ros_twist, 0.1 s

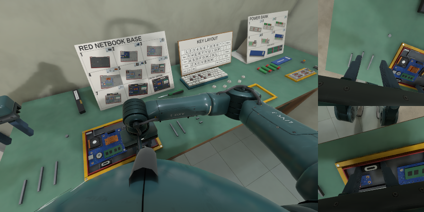R 318 40 839, 0 1 -100, -33 94 0, 43. L 323 390 972, 0 0 -100, 44 -90 0, 43. Base. Head -5 48. Camera 108 -7 1302, 67 -6 -74, -9 -100 0

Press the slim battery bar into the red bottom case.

right_twist: {linear: {x: 0.000, y: 0.000, z: 0.000}, angular: {x: 0.00, y: 0.00, z: 0.00}}
right_gripper: {position: 0.054}
left_twist: {linear: {x: 0.000, y: 0.000, z: 0.000}, angular: {x: 0.00, y: 0.00, z: 0.00}}
left_gripper: {position: 0.043}
cmd_vel: {linear: {x: 0.000, y: 0.000}, angular: {z: 0.00}}
head: {pan: 0.00, tilt: 0.00}
